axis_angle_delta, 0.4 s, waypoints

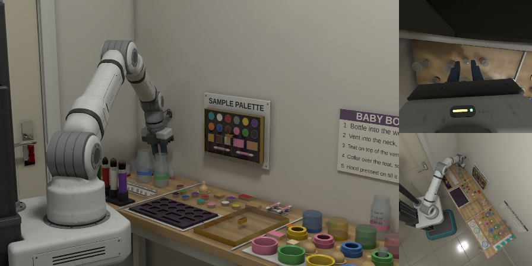R 546 518 66, 19 10 -98, 45 -89 0, 25. Base. Camera -371 -1378 613, 48 85 -21, 87 -50 0

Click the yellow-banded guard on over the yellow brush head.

position: 0.0 0.1 -4.0; rotation: -0.71 0.03 -0.70 0.7
